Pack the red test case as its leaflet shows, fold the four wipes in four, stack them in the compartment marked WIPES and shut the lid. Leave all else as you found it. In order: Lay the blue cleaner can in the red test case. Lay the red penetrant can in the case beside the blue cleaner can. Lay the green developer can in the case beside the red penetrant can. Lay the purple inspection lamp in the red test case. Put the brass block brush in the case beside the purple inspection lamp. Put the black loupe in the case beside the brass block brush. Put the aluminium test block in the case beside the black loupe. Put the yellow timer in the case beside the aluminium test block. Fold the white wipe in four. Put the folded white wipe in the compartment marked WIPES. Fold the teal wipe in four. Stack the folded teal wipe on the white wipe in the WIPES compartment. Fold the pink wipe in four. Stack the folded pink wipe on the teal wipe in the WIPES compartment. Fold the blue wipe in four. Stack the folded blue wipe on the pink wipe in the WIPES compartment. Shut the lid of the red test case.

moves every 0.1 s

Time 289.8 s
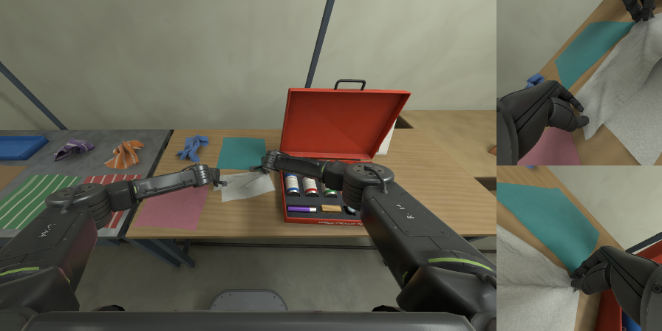C549 R519656376500600500497500600000t512534604i519542605m504541605r489538602l476540592e568581303 L464657359501600499492499400001t513470604i513448606m505464563r492467555l482467550e407585290 E500549

Lt500499500
Lt501491497i501509497m500500499l500500499
Lt502482493i503517493m500500497r500500498l501500498
Lt503478490i504521490
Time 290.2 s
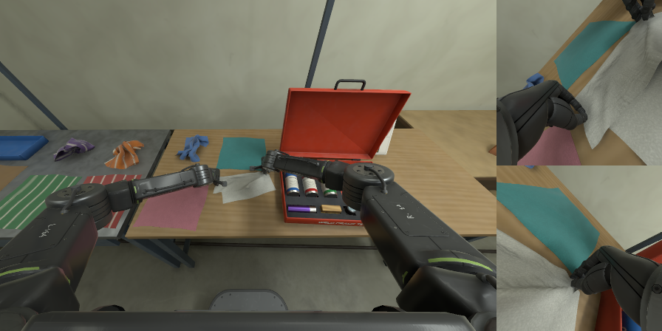C549 R519656376500600500497500600000t512534604i519542605m504541605r489538602l476540592e568581303 L464657358500600499492499400000t513463603i514456604m505464561r492467555l482467549e407585290 E500549

Lt502482491i503517491m500500497r500500497l501500498
Lm500500497l500500498
Lr500500498l500500498
Lt504483492m500500497r500500498l500500498
Lt504484492r500500498
Li502516492m500500497r499500498l500500498
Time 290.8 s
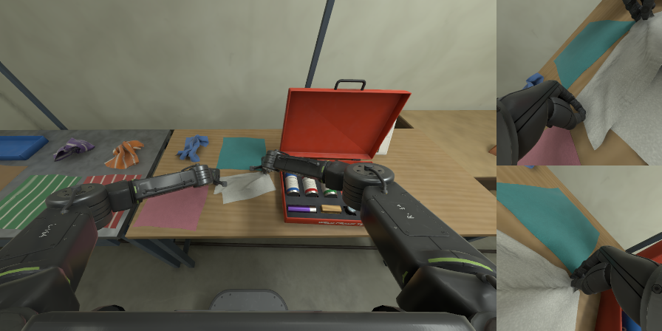C549 R519656376500600500497500600000t512534604i519542605m504541605r489538602l476540592e568581303 L464658358500600499492499400000t511462602i515456604m506463556r492467550l482467546e407585290 E500549

Lt504485493i502515493r499499498
Lm500500498l500499498
Lt504486494i501514493m500499499r500499499
Lt502503502i498497501m500500508r500500507l500500506
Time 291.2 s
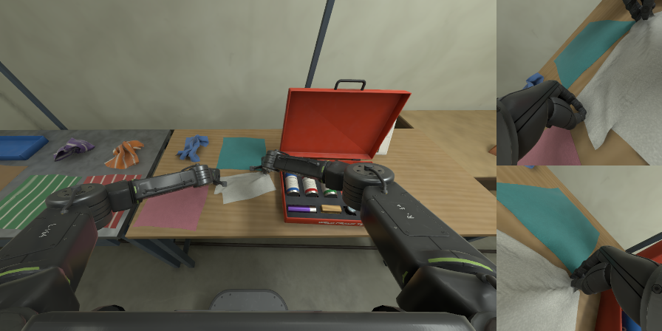C549 R519656376500600500497500600000t512534604i519542605m504541605r489538602l476540592e568581303 L464658358500600499492499400000t511462602i516457604m506463554r492466548l482466544e407585290 E500549

L501497499t502506502i498496502m500500506r500500505l500501505
L501493498t502508501i497492502m500500505
L500492498501500500500t502514500i497486501m500500503r500500502l500500501
L500491497502500500500t500515500i498484500m500500502l500500501
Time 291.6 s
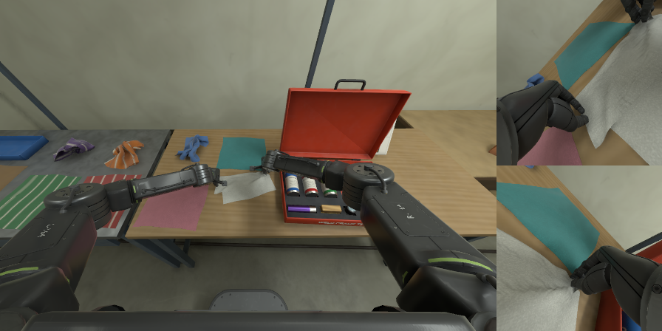C549 R519656375500600500497500600000t512534604i519542605m504541605r489538602l476540592e568581302 L464656358501600499492499400003t513471604i513448606m506463561r492466554l482467549e407585290 E500549

L501493494503499500500i500491500m500500502
L502495491504498500500
L503497489504497500500t500501501
L504499489504497500500
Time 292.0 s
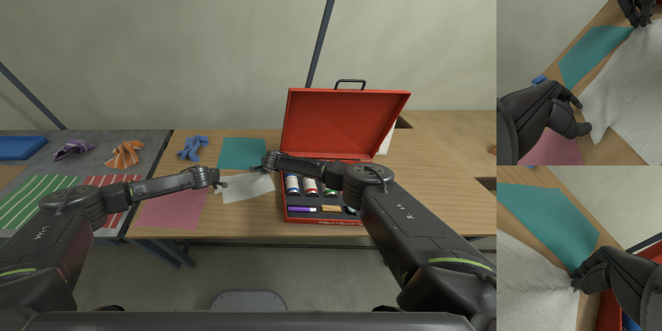C549 R519656375500600500497500600000t512534604i519542605m504541605r489538602l476540592e568581303 L464654356500600503493503400018t512482604i513439606m506463563r492466555l482467550e405585289 E500549

L503499490503498500500
L503500491
L502502493
L501504496
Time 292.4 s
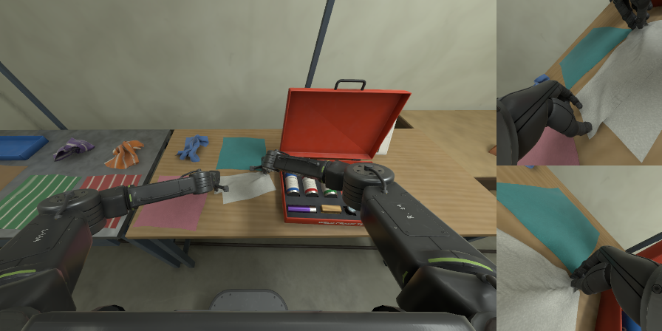C549 R519656375500600500497500600000t512534604i519542605m504541605r489538602l476540592e568581302 L465655353500600505495505400017t512481605i513439606m506463563r492466555l482467550e404586287 E500549

L500505498
L500504499
L500504499
L500504499
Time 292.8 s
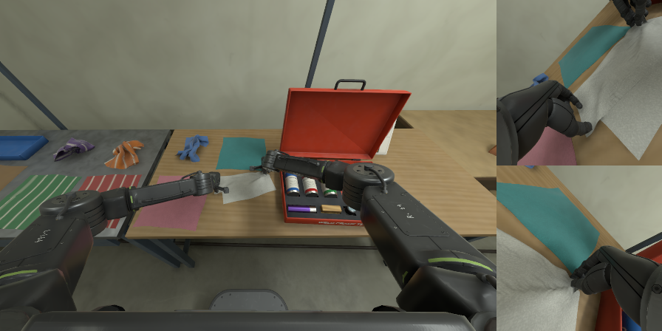C549 R519656375500600500497500600000t512534604i519542605m504541605r489538602l476540592e568581302 L465656353500600505495505400017t512481605i513439606m506463563r492466555l482467550e405587287 E500549

L501504499
L501503499
hold
L500503499t501501499
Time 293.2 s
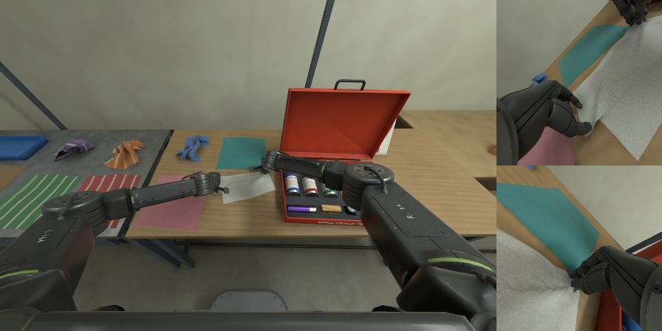C549 R519656376500600500497500600000t512534604i519542605m504541605r489538602l476540592e568581303 L465657354500600505495505400017t512481605i513439606m506463563r492466555l482467550e405588287 E500549

hold
L500503499
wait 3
L500503499t501499501i500504500
Lt501497501i500506500
Li500507500
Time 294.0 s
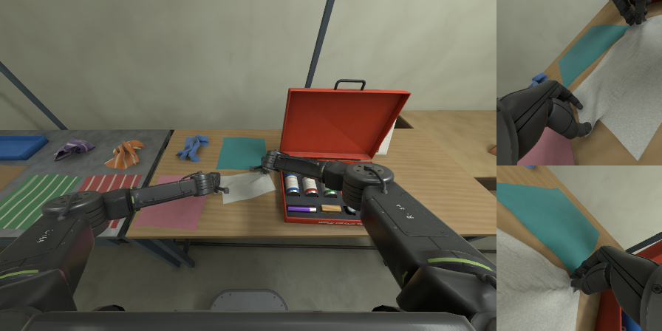C549 R519656376500600500497500600000t512534604i519542605m504541605r489538602l476540592e568581303 L465657354501600505495505400016t512481604i513442606m506463563r492466555l482467550e405588288 E500549

Lt501496500i500507499
Lt501495500i501507500
Li501506500
Lt501495500i501505500
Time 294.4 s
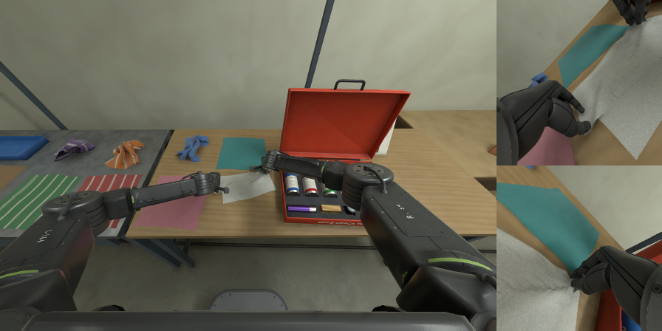C549 R519656376500600500497500600000t512534604i519542605m504541605r489538602l476540592e568581303 L465657354501600505495505400009t512479604i514451606m506463563r492466555l482467550e405588288 E500549

Lt501495500i501506500
Lt501495500i500506500
Lt500494500i500506499
Lt500494500i500506498
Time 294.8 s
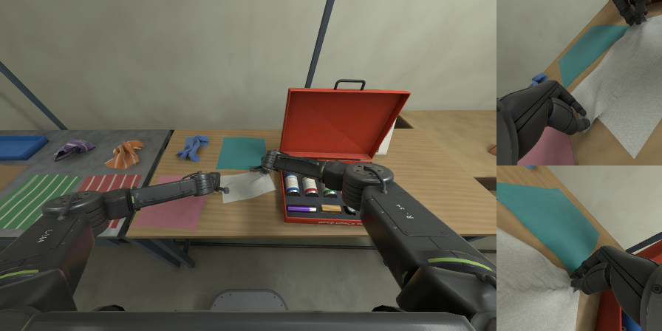C549 R519656376500600500497500600000t512534604i519542605m504541605r489538602l476540592e568581303 L465657354501600505495505400001t512474605i514457605m506463563r492466555l482467550e405588288 E500549

Lt501494500i501504499
Lt501494500
Lt501494500
Lt501493500
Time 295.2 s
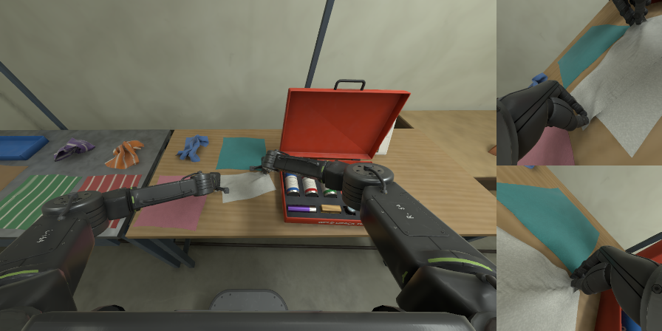C549 R519656376500600500497500600000t512534604i519542605m504541605r489538602l476540592e568581303 L465657354501600505495505400000t512470605i515460605m506463563r492466555l482467550e405588288 E500549

Lt501492499
Lt501491499
Lt501489497i500506498
Lt503480492i503517492m500500498r500499498l501500499
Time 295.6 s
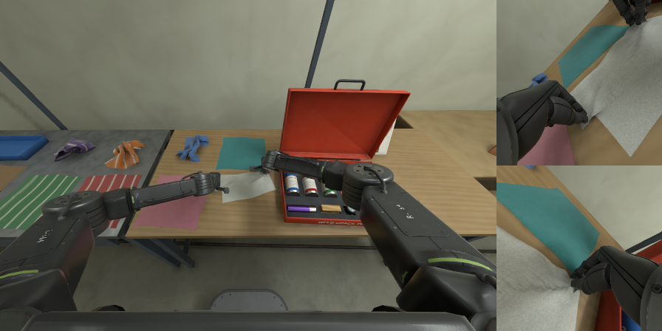C549 R519656376500600500497500600000t512534604i519542605m504541605r489538602l476540592e568581303 L465657354501600505495505400000t511467606i514458605m506463563r492466555l482467550e405588288 E500549

Lt505471485i506526485m500500497r500500497l501500498
Lt505469483i506529482
Lm500500497r500500498l501500498
Lt509477488r500500498l501500498
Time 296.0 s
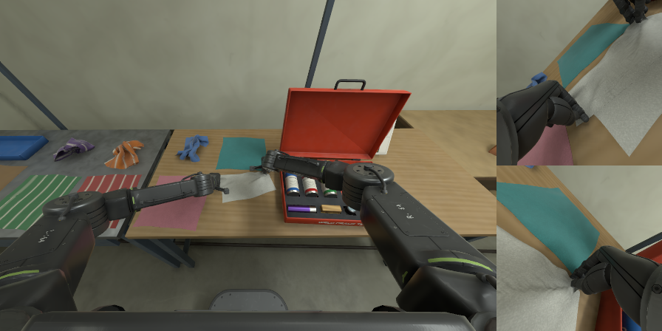C549 R519656376500600500497500600000t512534604i519542605m504541605r489538602l476540592e568581302 L465658353500600505495505400000t507454600i517473598m506463559r492466552l483467547e405588287 E500549

Lt508481490i503513490m500500498r500500498
Lt508483491i502509493m500500498r500500498l500500498
Lm500500498r500500498l500500498
Lm500500498r500500498
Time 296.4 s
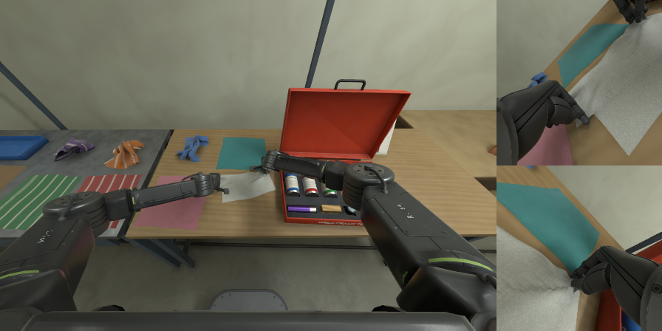C549 R519656376500600500497500600000t512534604i519542605m504541605r489538602l476540592e568581303 L465658353500600505495505400000t508450599i518477596m505459558r492467549l483467544e405588287 E500549

Lm500500498r500499498l500499499
Lm500500498l500499499
hold
Lr499499499l500499499
Lt506487493m500501499
Lr500499499
Lr500499499
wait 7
Lt506486493
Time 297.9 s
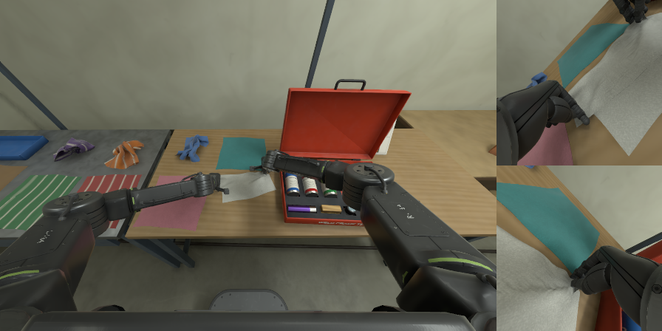C549 R519656375500600500497500600000t512534604i519542605m504541605r489538602l476540592e568581302 L465658353500600505495505400000t509449598i518478595m505457558r492464547l482465543e405588287 E500549

Lt506485493
hold
Lt507483491
hold
Lt508482490
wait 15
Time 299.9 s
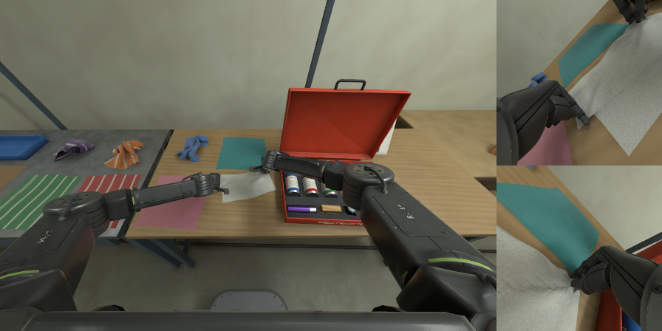C549 R519656375500600500497500600000t512534604i519542605m504541605r489538602l476540592e568581302 L465658353500600505495505400000t507450600i518478595m505457558r492464547l482465543e405588287 E500549

L500495499t508487493i501503498
L500491499t506489494i500501499m500501500e499494504
L500488499499500500500t505498499i499494504r500500501l500500501
L501488499497500500500t502515504i496478509m500504502r500501505l501501505
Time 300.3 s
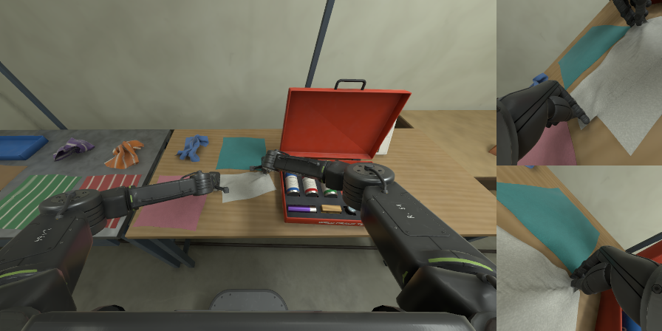C549 R519656375500600500497500600000t512534604i519542605m504541605r489538602l476540592e568581303 L465655353500600505495505400000t507450600i517475597m505457559r492464548l482465543e405586287 E500549

L500491497495500500500t504526505i495467509m500506503r500503506l500501504
L498494495494500500500t504528504i496469508m500504503r500501506l500501505
L497497493494500500500t505522502i498477504m500503501
L496498492494500501500t503511500r500500502l501501502
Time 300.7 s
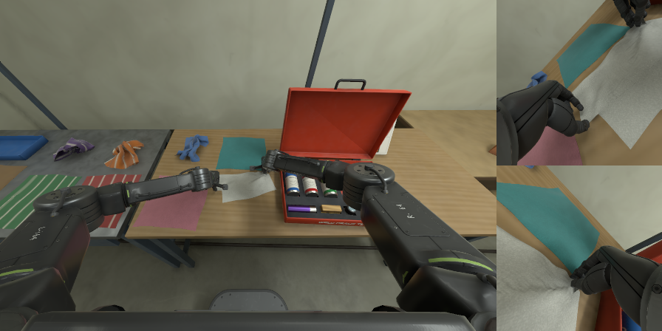C549 R519656375500600500497500600000t512534604i519542605m504541605r489538602l476540592e568581302 L465654352500600499495499400010t511476604i513445606m505462562r492466554l482467549e404584288 E500549

L497498491494500501500m500501500r500500502l500500501
L497498491494500501500i499499500r500500501l500500501
L497498491493500500500
L497499491494500500500t501500501
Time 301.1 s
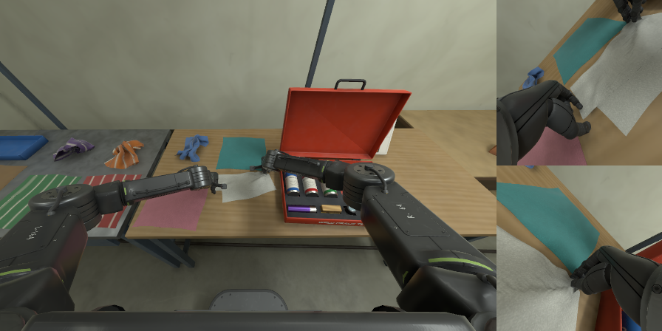C549 R519656375500600500497500600000t512534604i519542605m504541605r489538602l476540592e569581303 L464653349500600492495492400015t512480604i513441605m505463562r492466555l482467550e403583288 E500549

L498500494
L499503496498500500500
L499504498
L500505499
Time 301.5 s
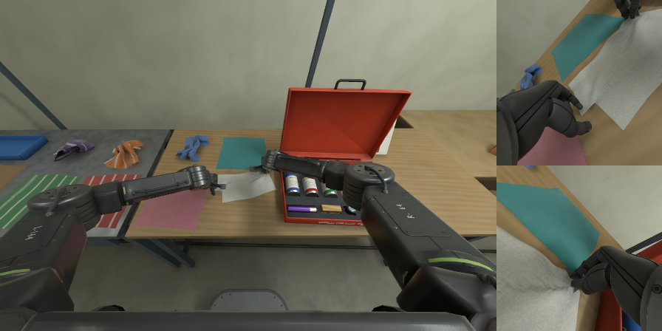C549 R519656375500600500497500600000t512534604i519542605m504541605r489538602l476540592e569581303 L463654348500599488495488401015t513480605i513441605m505463562r492466556l482467550e403583288 E500549

L500505499
L501505499
L501504499
L500504499
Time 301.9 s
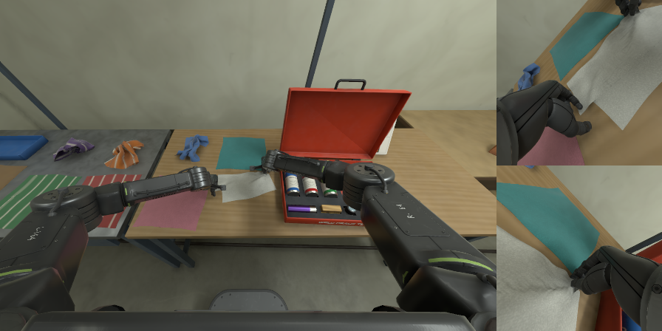C549 R519656375500600500497500600000t512534604i519542605m504541605r489538602l476540592e569581303 L463656348500599488495488401015t513480605i513441605m505463562r492466556l482467550e403584288 E500549

hold
hold
hold
L501500497500499500500
L502500495500498500500
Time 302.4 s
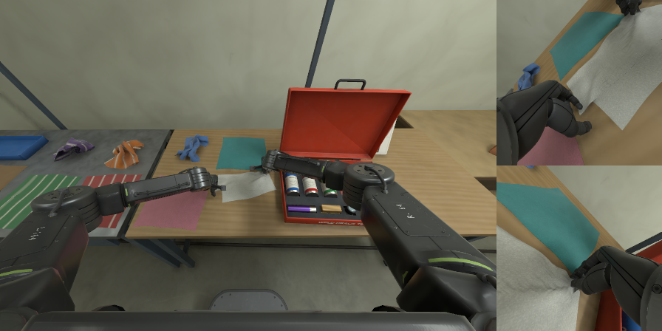C549 R519656376500600500497500600000t512534604i519542605m504541605r489538602l476540592e568581303 L463656348500599489496489401015t513480605i513441605m505463562r492466556l482467550e403584288 E500549

L504500491500496500500
L505500489500495500500
L507500486499494500500
L508500485499493500500
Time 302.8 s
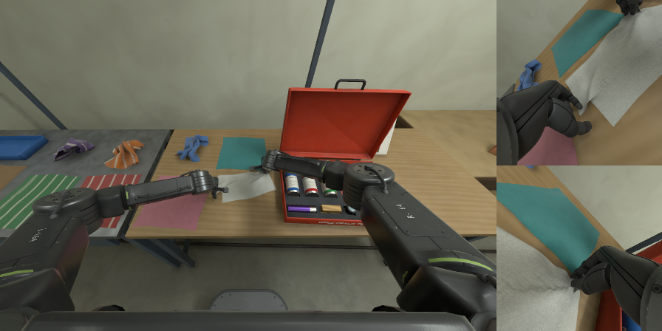C549 R519656376500600500497500600000t512534604i519542605m504541605r489538602l476540592e568581303 L464656344501599488501488401015t513480605i513441605m505463562r492466556l482467550e403585287 E500549

L509500484500493500500e504503501
L509500484500492501500i500501500
L510500484500492501500
L510501485500492500500
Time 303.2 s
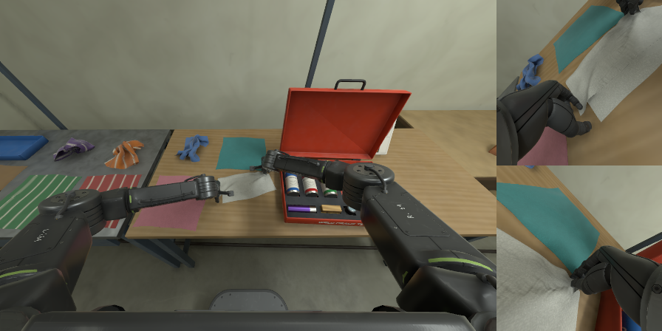C549 R519656376500600500497500600000t512534604i519542605m504541605r489538602l476540592e568581303 L467657340501599489510489401015t513480605i513442605m505463562r492466556l482467550e404586287 E500549

L510500485500492500500
L510500485500493500500
L510500486499493500500
L510500487499494500500
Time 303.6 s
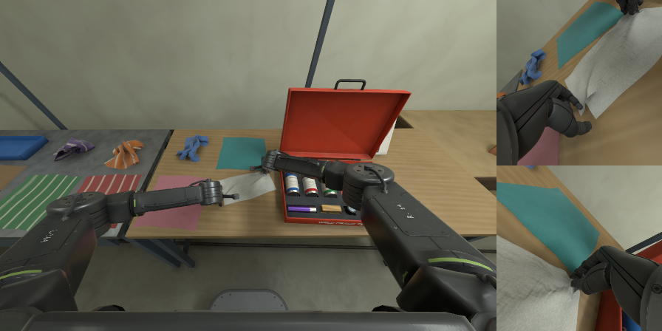C549 R519656376500600500497500600000t512534604i519542605m504541605r489538602l476540592e568581303 L470657335502599489518488402015t513480605i513442605m505463562r492466556l482467550e406589287 E500549

L508501489499495500500
L506501492500496500500
L504501494
hold
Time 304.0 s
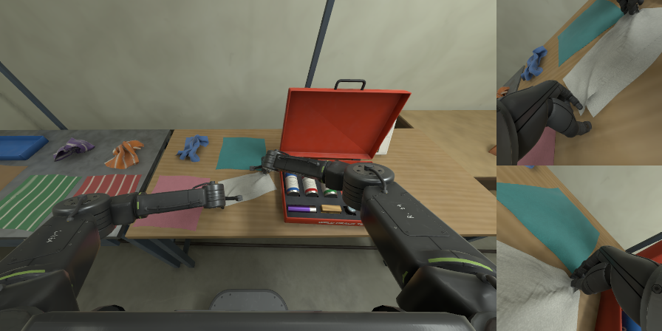C549 R519656376500600500497500600000t512534604i519542605m504541605r489538602l476540592e568581303 L472657333503599489522488403015t513480605i513442605m505463562r492466556l482467550e408590287 E500549

hold
hold
L502501497e502497503
L503501495e503496505
L505501493e504495506
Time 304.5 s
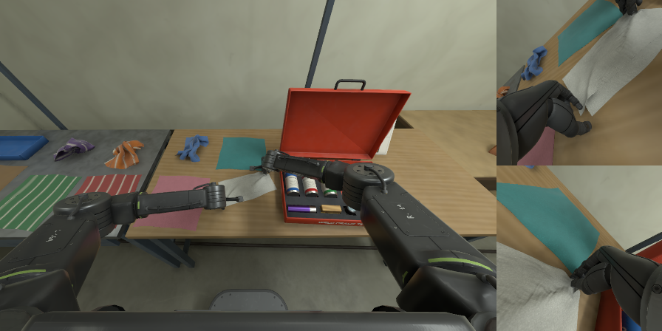C549 R519656376500600500497500600000t512534604i519542605m504541605r489538602l476540592e568581303 L473657332503599489523489403015t513480605i513442605m505463562r492466556l482467550e408590288 E500549

L507500491e505495507
L508500490e506496507
L509500489i500500499e506496507
L508501490e506496507
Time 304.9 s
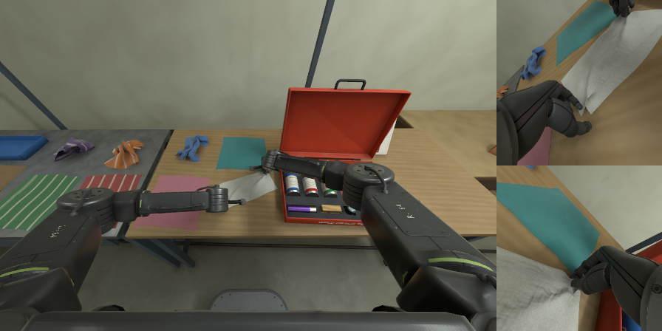C549 R519656376500600500497500600000t512534604i519542605m504541605r489538602l476540592e568581303 L475656329503599489523488403015t513480605i513442605m505463562r492466556l482467550e409588290 E500549

L507500491i500499500e506495507
L506500493e506494507
L504500495e505494506
L503500496
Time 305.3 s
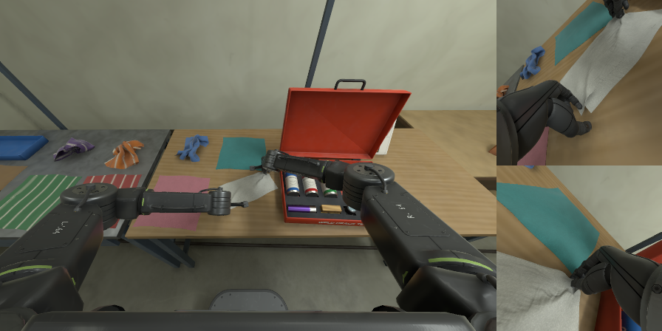C549 R519656376500600500497500600000t512534604i519542605m504541605r489538602l476540592e568581303 L477657327503599489523488403016t513480605i513441605m505463562r492466556l482467550e411586292 E500549

hold
hold
Li500501501
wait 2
Rt505531483i497482491m500493496r500503500l499502500 Li500501500
Rt502511494i499499498m500506499r499513502l498511502
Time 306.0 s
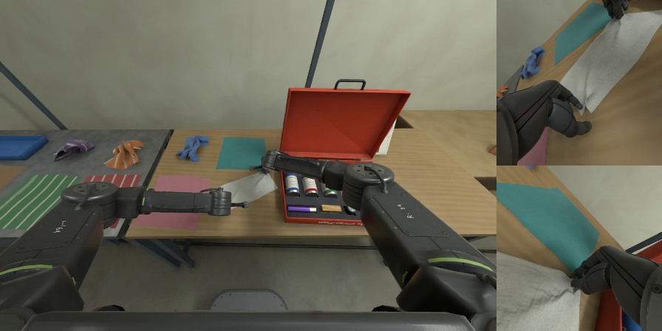C549 R519656376500600500497500600000t512534604i518542605m503541605r489538602l476540592e568581303 L477656327503599489523488403015t513480605i513441606m505463562r492466556l482467550e411586292 E500549

Rt501486500i500520501m500518501r499523501l499525501
Rt501476501i500523500m500525501r499524500l501525499 L500501499
Rt501474501i499522499m501520500r501515499 Li500501499
Rt500486500i499511499r501509499l502508498
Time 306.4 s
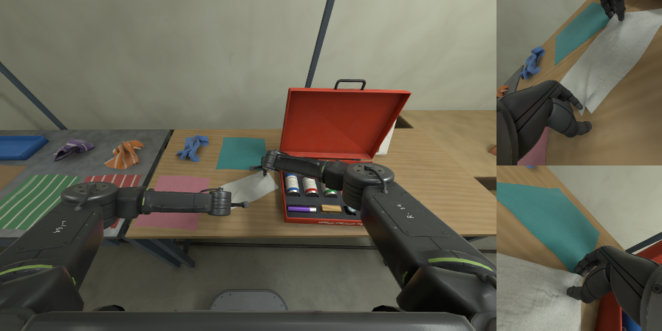C549 R519656376500600500497500600036t513515605i518564606m503564606r488564603l476566592e568581303 L477657327503599489523488403015t513480605i513442605m505463562r492466556l482467550e411586292 E500549

hold
Rm500501500l501502500
hold
hold
Li500499501
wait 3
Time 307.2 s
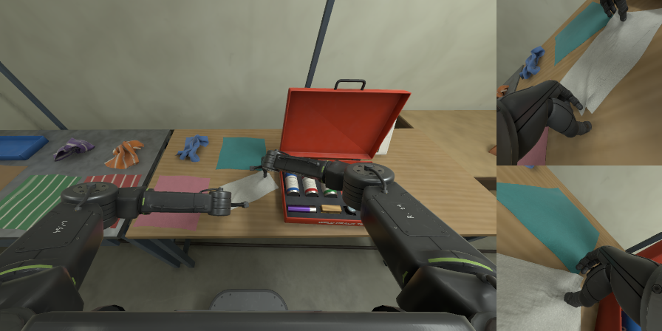C549 R519656376500600500497500600045t513511604i517568605m503568605r489568603l477570592e568581303 L477657327503599489523488403015t513480605i513442605m505463562r492466556l482467550e411586292 E500549

R500496499 L500497499i499499500
R500491499 L500493499e500491505
R500485499 L498487500i499499500e499483508
R500481498500499501500 L495482500500501500500e495476509
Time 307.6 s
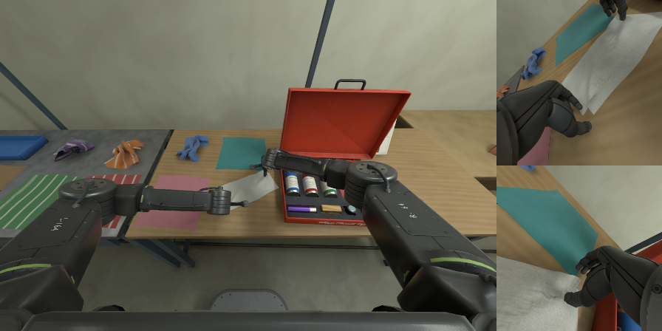C549 R519653375500600500497500600045t513511604i517568605m503568605r489568603l477570592e569580303 L477654327503599489523488403015t513480605i512441605m505463562r492466556l482467550e411584293 E500549

R499480497500497501500 L485480502501503500500i501500500e486475503
R498481495500493500500 L474479503502506500500e474475494
R494482493500487500500 L462480505503509500500e464476484
R492484491500483500500 L453480506503511500500e458476476
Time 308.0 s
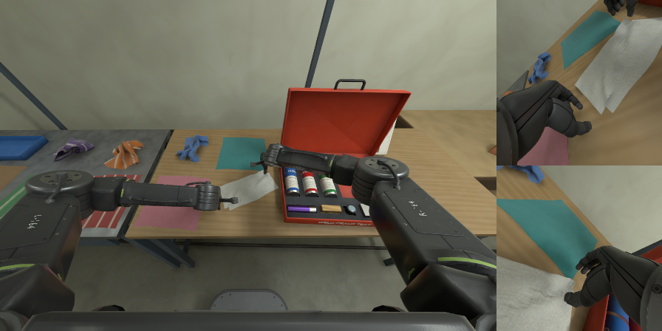C549 R517647374500600500488500599045t513511604i517568605m503568605r489568603l477570592e573577303 L468648329502600491516491402015t513480605i513441605m505463562r492466556l482467550e403576292 E500549

R492484490500480500500 L448481507504513501500e455474470
R491486489500478500500 L445481507504513501500i499500500e456475465
R491485489500477500500 L445481507504514500500e459474462
R491485489500477501500 L445481507504513500500
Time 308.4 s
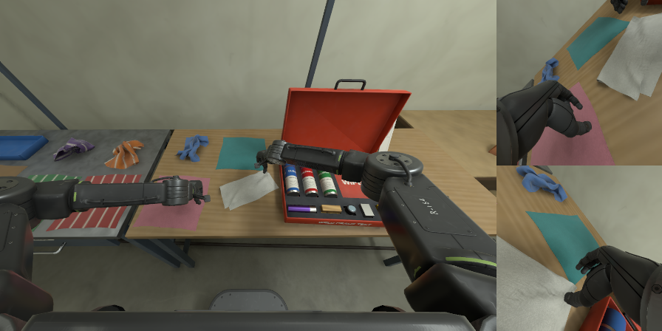C549 R514642371500600500464500593045t513511604i517568605m503568605r489568603l477570592e577573303 L450642331501600495500495400015t513480605i513441606m505463562r492466556l482467550e389567281 E500549

R491485489500477501500 L447481507504513500500
R492486489500477501500 L449482507504512500500
R491486490500478501500e503487502 L455484506504511500500
R492487490500479501500 L464486505503509500500
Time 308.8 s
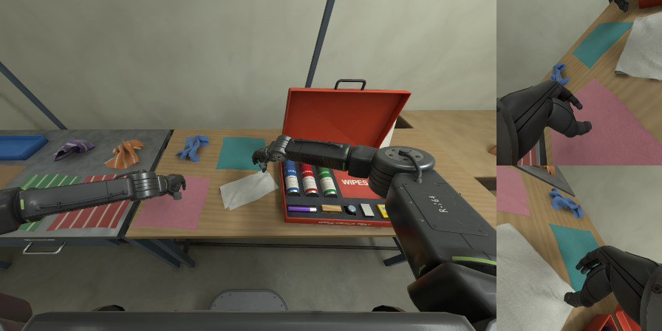C549 R512638368500600500444500583045t513511604i517568605m503568605r489568603l477570592e579569303 L436637334501600499488499401015t513480605i512441606m505463562r492466556l482467550e379561268 E500549

R493488491500482500500 L477491503
R495490492500485500500
hold
hold
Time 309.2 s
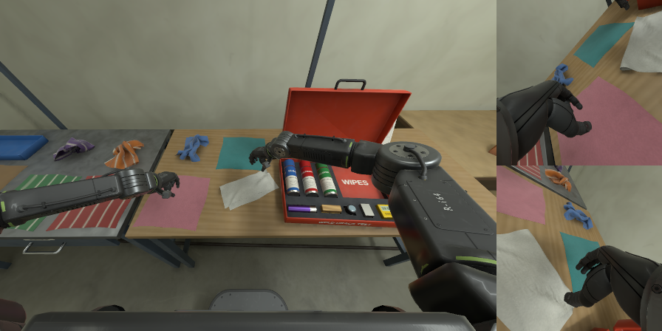C549 R510635366500600500430500571045t513511604i517568605m503568605r489568603l477570592e580566304 L430635335501600500483500401015t513480605i512441606m505463562r492466556l482467550e377559264 E500549

hold
R500499499500499500500
hold
hold
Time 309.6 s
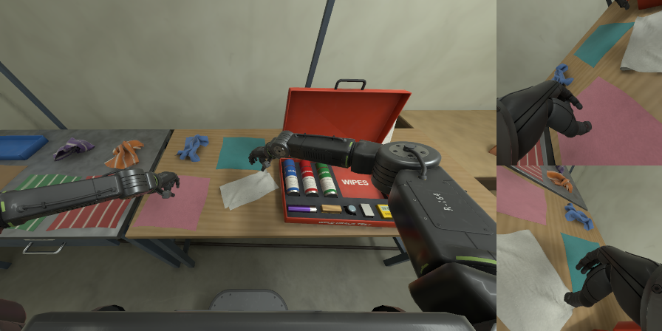C549 R509635366500600500429500570045t513511604i517568605m503568605r489568603l477570592e580566304 L430635335500600500483500401015t513480605i512441606m505463562r492466556l482467550e377559264 E500549

hold
hold
hold
R501499498
R502499498
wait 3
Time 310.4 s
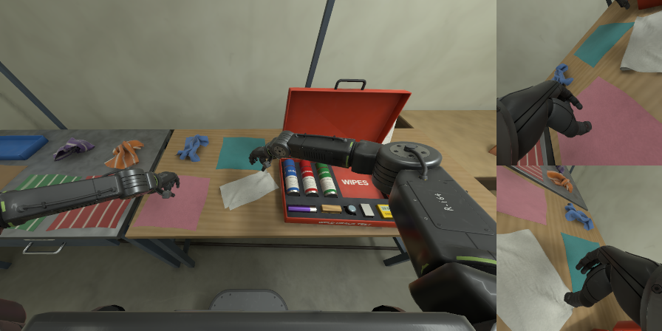C549 R510635366500600500429500570045t513511604i517568605m503568605r489568603l477570592e580566304 L430635335500600500483500401015t513480605i512441606m505463562r492466556l482467550e377559264 E500549

R498501496500496500500t500502500i500498500m500498500r500498499l500498500
R494503493500491500500t500506500i500497500m500499500
R489504489500486500500t500502500i500498500m500498500
R486505487501482501500t500506500i500497500m500498500
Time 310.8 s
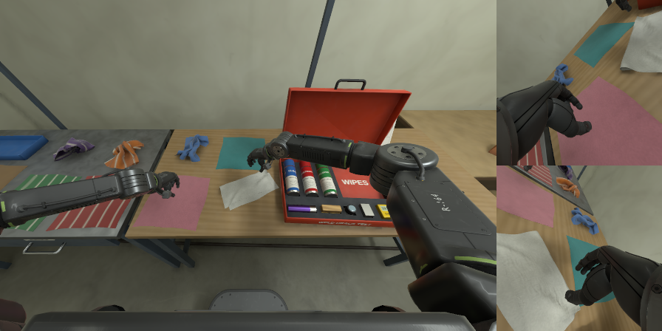C549 R507636364500600500422500562039t513514604i517566605m503566605r489566602l477568592e579567304 L430635335500600500483500401015t513480605i512441606m505463562r492466556l482467550e377559264 E500549

R484506485501479501500t500499500i501500500m500499500
R482507485500477501500i500501500
R481508484500475500500i500501500
R481507484500475500500
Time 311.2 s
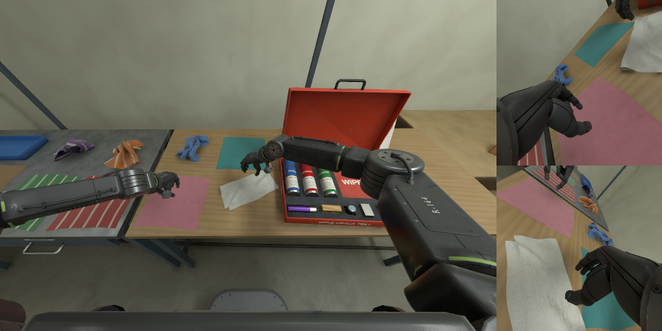C549 R502638360499600500410499543039t513514604i518566605m503566605r489566602l477568592e576571304 L430635335500600500483500401015t513480605i512441606m505463562r492466556l482467550e377559264 E500549

R482507483500476500500
R483507484500476501500e482511501
R483507484501476501500
R482507484501476501500
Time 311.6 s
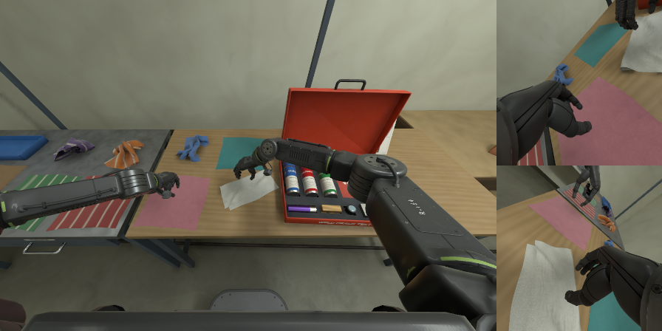C549 R495641354499600500401499514040t512513604i518566605m503566605r489566602l477568592e571576304 L430635335500600500484500401015t513480605i512441606m505463562r492466556l482467550e377559264 E500549

R481507483500476500500
R482507484500476500500
R482507484500476500500
R483507484500476500500
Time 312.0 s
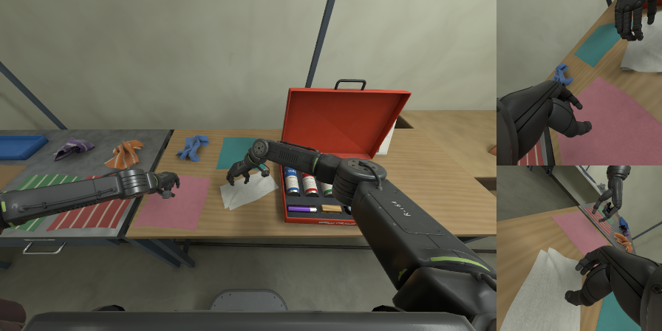C549 R489644349499600500401499486040t512513604i518566605m503566605r489566602l477568592e563579304 L430635335500600500483500401015t513480605i512441606m505463562r492466556l482467550e377559264 E500549

R482507484500476500500
R483508485500477500500
R486510487501481500500
R490512490501486500500
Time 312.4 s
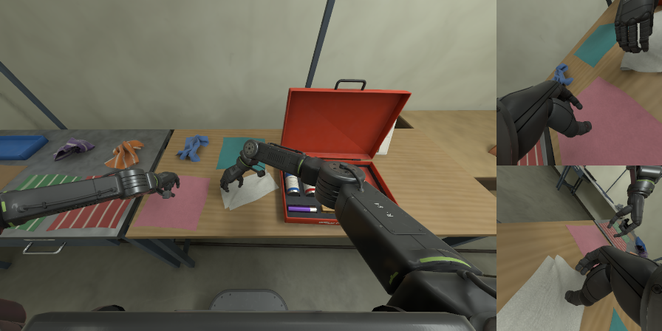C549 R484647345499600500407499462040t512513604i518566605m503566605r489566602l477568592e553582304 L430635335500600500483500401015t513480605i512441606m505463562r492466556l482467550e377559264 E500549

R494515493500491500500
R497517496
R499518498
R501517498
